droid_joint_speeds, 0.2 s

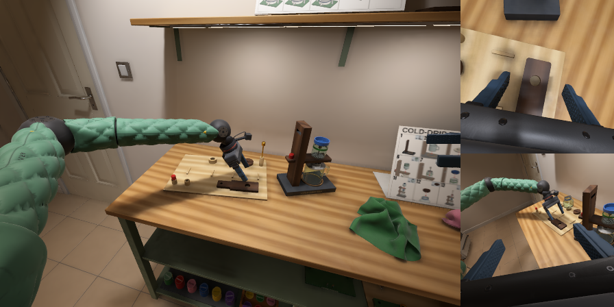R joints 33 51 -1 129 -68 69 -16, 600 -246 400, 23 93 -28, 96 -26 -7, 110. L joints 90 52 -99 101 -75 55 -36, 812 192 95, 10 -49 -86, -98 -19 -1, 84. Torso joints 593. Camera 147 29 596, 81 28 -52, 32 -95 0

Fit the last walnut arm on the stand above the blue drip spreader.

[0.00, 0.00, 0.00, 0.00, 0.00, 0.00, 0.00, 0.00, -0.02, 0.00, 0.00, -0.01, 0.00, -0.01, -0.02, 0.23, 0.000]
